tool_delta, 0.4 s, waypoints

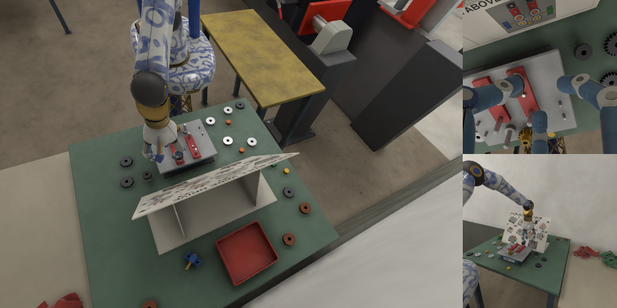R -132 593 353, 0 100 0, -93 0 36, 43, tips 0 -29 147, 25 14 147, -25 14 147. Base. Camera 725, 10 85 52, 99 -12 0

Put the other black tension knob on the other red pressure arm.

R519517514500501430501t500500500i500499500m500500500 B500500500
